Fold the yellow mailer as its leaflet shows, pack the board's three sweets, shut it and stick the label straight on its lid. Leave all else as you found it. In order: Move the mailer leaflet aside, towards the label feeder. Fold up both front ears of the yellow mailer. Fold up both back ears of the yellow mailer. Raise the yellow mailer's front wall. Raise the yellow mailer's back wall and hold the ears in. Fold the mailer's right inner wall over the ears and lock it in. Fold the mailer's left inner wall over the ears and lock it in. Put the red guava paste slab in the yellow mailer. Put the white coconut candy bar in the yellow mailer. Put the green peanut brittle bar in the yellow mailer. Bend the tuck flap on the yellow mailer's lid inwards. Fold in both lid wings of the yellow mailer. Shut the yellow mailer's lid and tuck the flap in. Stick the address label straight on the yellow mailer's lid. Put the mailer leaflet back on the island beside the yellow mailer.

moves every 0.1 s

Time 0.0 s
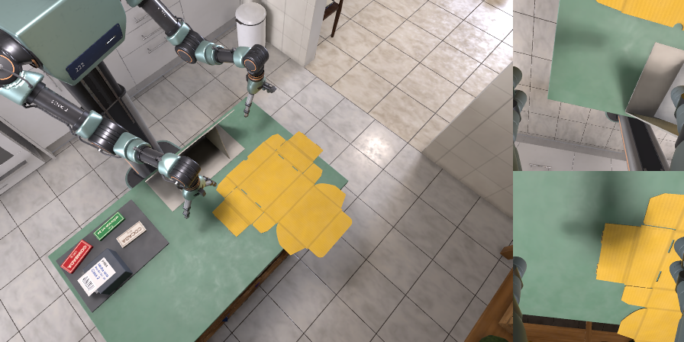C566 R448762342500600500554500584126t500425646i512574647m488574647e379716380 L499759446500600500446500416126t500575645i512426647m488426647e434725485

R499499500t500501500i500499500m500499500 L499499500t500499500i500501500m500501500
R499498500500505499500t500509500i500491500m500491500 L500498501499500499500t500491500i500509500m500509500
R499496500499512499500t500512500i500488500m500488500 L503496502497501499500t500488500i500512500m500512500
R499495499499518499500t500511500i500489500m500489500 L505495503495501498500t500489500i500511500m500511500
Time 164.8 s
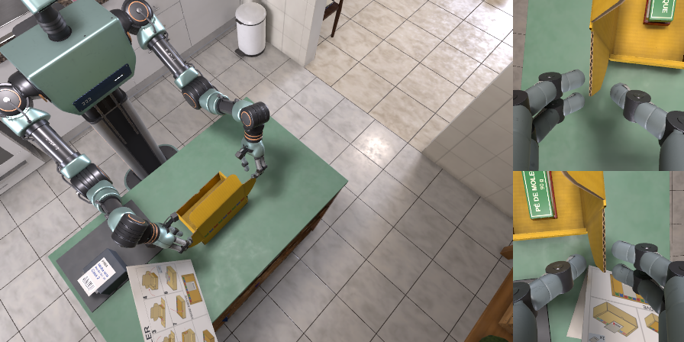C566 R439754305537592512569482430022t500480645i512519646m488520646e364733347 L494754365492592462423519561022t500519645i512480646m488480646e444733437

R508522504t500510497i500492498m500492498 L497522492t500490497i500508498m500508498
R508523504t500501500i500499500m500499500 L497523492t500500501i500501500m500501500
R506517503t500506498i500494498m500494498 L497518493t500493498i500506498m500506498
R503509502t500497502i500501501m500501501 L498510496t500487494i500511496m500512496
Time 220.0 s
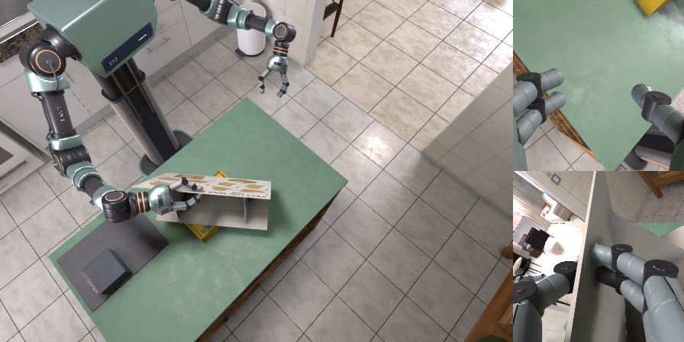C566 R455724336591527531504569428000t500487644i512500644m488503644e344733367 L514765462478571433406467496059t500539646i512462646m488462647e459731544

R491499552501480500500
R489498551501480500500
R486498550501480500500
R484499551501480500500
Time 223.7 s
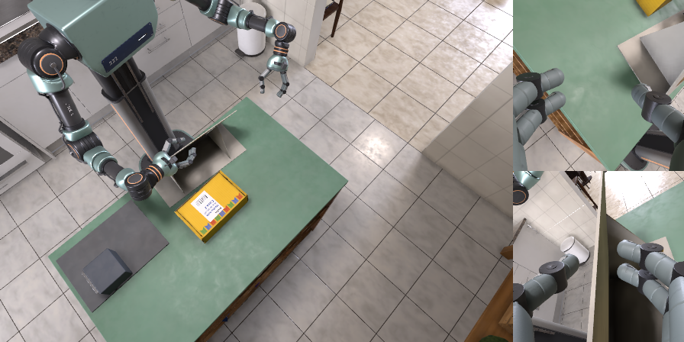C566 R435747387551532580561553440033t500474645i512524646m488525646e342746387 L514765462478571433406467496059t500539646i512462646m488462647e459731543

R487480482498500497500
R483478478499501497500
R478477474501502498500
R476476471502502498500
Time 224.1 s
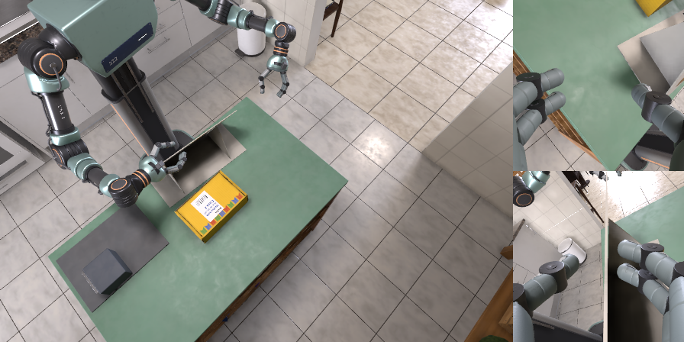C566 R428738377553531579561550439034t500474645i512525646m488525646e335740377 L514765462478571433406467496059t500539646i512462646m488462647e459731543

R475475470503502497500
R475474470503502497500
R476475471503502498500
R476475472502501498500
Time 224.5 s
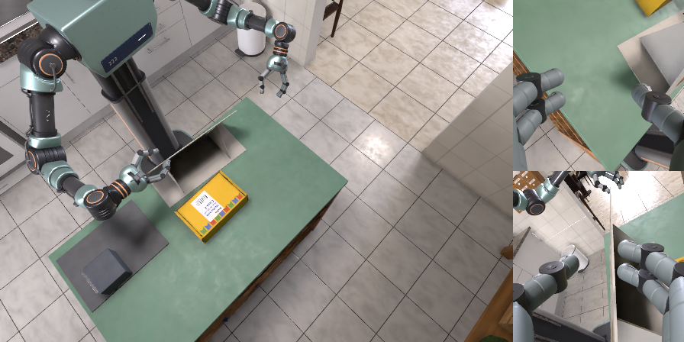C566 R418728364556526578561550439034t500474645i512525646m488525646e323729366 L514765462478571433406467496059t500539646i512462646m488462647e459731543

R478476474502501497500
R486484484
R494493494
hold
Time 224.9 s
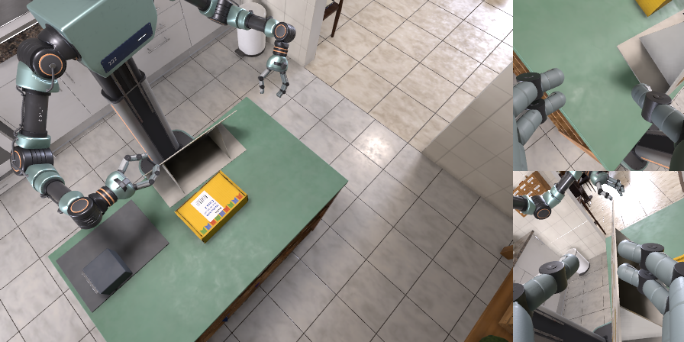C566 R414723358557524578562550439034t500474645i512525646m488525646e318722361 L514765462478571433406467496059t500539646i512462646m488462647e459731543

hold
hold
hold
hold
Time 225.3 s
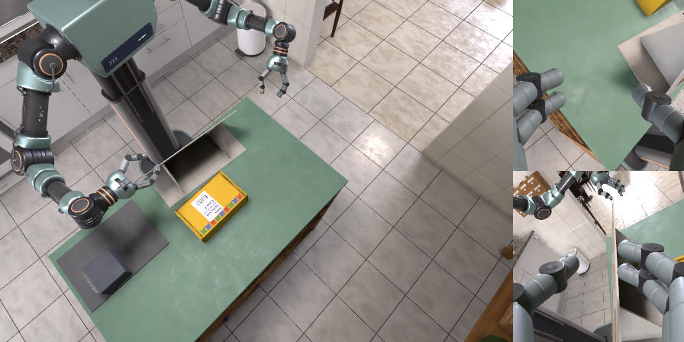C566 R414723359557524578562550439034t500474645i512525646m488525646e318722361 L514765462478571433406467496059t500539646i512462646m488462647e459731543

hold
hold
hold
hold
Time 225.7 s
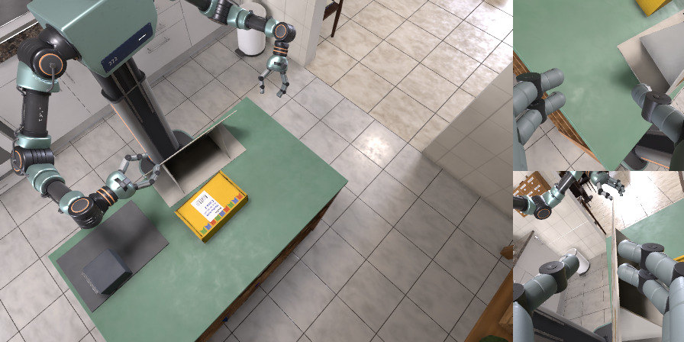C566 R414723359557524578562550439034t500474645i512525646m488525646e318722361 L514765462478571433406467496059t500539646i512462646m488462647e459731543

done
